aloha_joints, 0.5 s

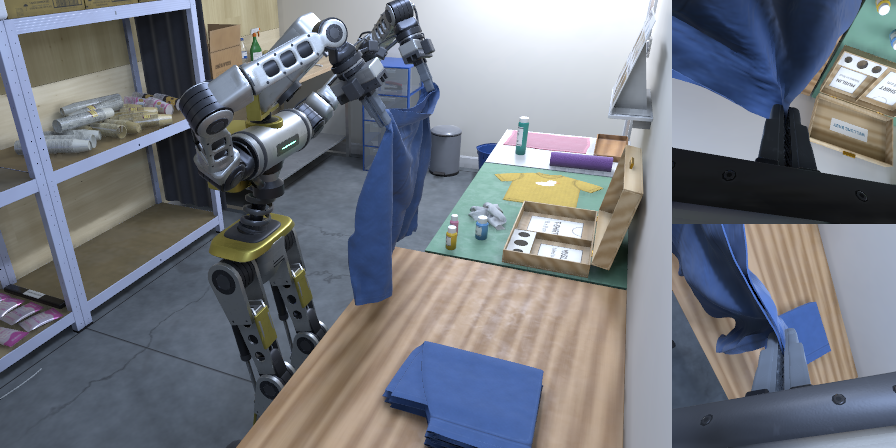R joints 150 41 -109 90 -58 83 -38, 452 -168 563, 48 22 -85, 88 -12 46, 3. L joints 144 40 -100 89 115 -91 53, 453 171 564, 47 -13 -87, 0 99 -15, 3. Torso joints 465. Base. Camera 879 -1282 893, -40 81 -44, 90 43 -3
[2.518, 0.697, -1.754, 1.545, 1.999, -1.588, 0.919, 0.03, 2.621, 0.722, -1.909, 1.572, -1.019, 1.449, -0.666, 0.03, 0.465, 0.000, 0.000, 0.000]

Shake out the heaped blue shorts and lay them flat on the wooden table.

[2.510, 0.689, -1.754, 1.528, 1.990, -1.585, 0.909, 0.01, 2.612, 0.714, -1.908, 1.556, -1.027, 1.443, -0.673, 0.00, 0.465, 0.000, 0.000, 0.000]
